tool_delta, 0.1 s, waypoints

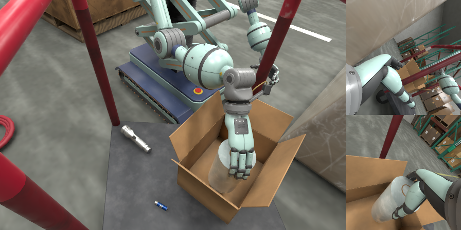R 187 522 310, 0 100 2, 4 2 -100, 96, tips 15 -5 124, 23 113 120, 4 109 125, -13 104 122. L 427 598 794, -80 -17 -57, -57 -3 82, 96, tips 15 12 123, 21 -106 124, 4 -106 125, -13 -107 122. Camera 935, 1 75 66, 100 -1 0

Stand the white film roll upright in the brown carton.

R500501508499500500488t497529500i496471507m502479501r503492501 L501500500500500500500
